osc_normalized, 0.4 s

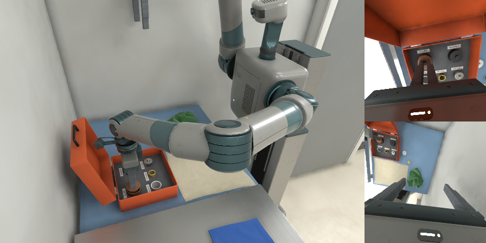R 503 -278 514, 0 0 -100, 9 -100 0, 128. L 650 177 68, 0 0 -100, 1 -100 0, 11. Base. Camera 673 789 749, -26 -78 -57, -95 31 2

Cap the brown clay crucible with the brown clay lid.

[0.000, 0.000, 0.000, 0.000, 0.000, 0.000, -1.00, -0.003, -0.004, -0.043, 0.000, 0.000, 0.000, 0.88, 0.000, 0.000, 0.000]
